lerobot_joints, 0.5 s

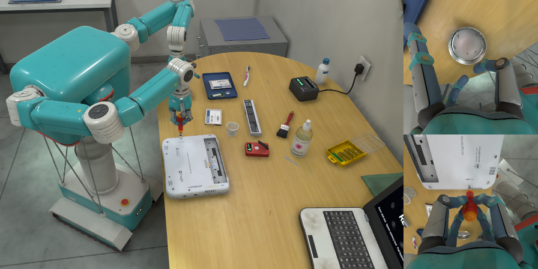R joints 106 23 -66 75 99 -99 -95, 476 16 879, -3 1 -100, -99 16 3, 17, tips 0 -16 122, 14 0 122, 0 14 122, -16 0 122. L joints 88 91 -63 142 -72 87 17, 313 288 837, 0 0 -100, 58 -82 0, 17, tips 0 15 111, 93 0 111, 0 -15 112, -96 0 108. Torso joints 250. Base. Camera 921 -764 1674, -30 65 -69, 90 44 3
{"right_j1.pos": 106.4, "right_j2.pos": 23.4, "right_j3.pos": -66.1, "right_j4.pos": 74.9, "right_j5.pos": 99.0, "right_j6.pos": -99.4, "right_j7.pos": -95.3, "right_grip.pos": 13, "right_thumb_x.pos": 0.0, "right_thumb_y.pos": -15.8, "right_thumb_z.pos": 121.7, "right_index_x.pos": 14.0, "right_index_y.pos": 0.0, "right_index_z.pos": 122.1, "right_middle_x.pos": 0.0, "right_middle_y.pos": 14.4, "right_middle_z.pos": 122.1, "right_ring_x.pos": -16.3, "right_ring_y.pos": 0.0, "right_ring_z.pos": 122.1, "left_j1.pos": 88.0, "left_j2.pos": 91.0, "left_j3.pos": -63.0, "left_j4.pos": 142.2, "left_j5.pos": -72.2, "left_j6.pos": 86.7, "left_j7.pos": 17.1, "left_grip.pos": 13, "left_thumb_x.pos": 0.0, "left_thumb_y.pos": 15.0, "left_thumb_z.pos": 111.3, "left_index_x.pos": 93.3, "left_index_y.pos": 0.0, "left_index_z.pos": 111.2, "left_middle_x.pos": 0.0, "left_middle_y.pos": -15.2, "left_middle_z.pos": 111.6, "left_ring_x.pos": -96.4, "left_ring_y.pos": 0.0, "left_ring_z.pos": 108.3, "t1.pos": 250.2, "forward.pos": 0.0, "left.pos": 0.0, "turn_left.pos": 0.0}

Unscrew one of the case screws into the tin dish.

{"right_j1.pos": 108.2, "right_j2.pos": 25.0, "right_j3.pos": -69.8, "right_j4.pos": 76.7, "right_j5.pos": 101.3, "right_j6.pos": -95.1, "right_j7.pos": -27.7, "right_grip.pos": 1, "right_thumb_x.pos": 0.0, "right_thumb_y.pos": 14.2, "right_thumb_z.pos": 97.7, "right_index_x.pos": -25.0, "right_index_y.pos": 7.0, "right_index_z.pos": 86.1, "right_middle_x.pos": 4.5, "right_middle_y.pos": -25.1, "right_middle_z.pos": 85.5, "right_ring_x.pos": 22.7, "right_ring_y.pos": 8.0, "right_ring_z.pos": 88.1, "left_j1.pos": 87.6, "left_j2.pos": 90.9, "left_j3.pos": -63.3, "left_j4.pos": 142.3, "left_j5.pos": -72.6, "left_j6.pos": 86.5, "left_j7.pos": 17.2, "left_grip.pos": 13, "left_thumb_x.pos": 0.0, "left_thumb_y.pos": 15.0, "left_thumb_z.pos": 111.3, "left_index_x.pos": 96.5, "left_index_y.pos": 0.0, "left_index_z.pos": 108.1, "left_middle_x.pos": 0.0, "left_middle_y.pos": -15.3, "left_middle_z.pos": 111.3, "left_ring_x.pos": -96.5, "left_ring_y.pos": 0.0, "left_ring_z.pos": 108.1, "t1.pos": 252.4, "forward.pos": 0.0, "left.pos": 0.0, "turn_left.pos": 0.0}
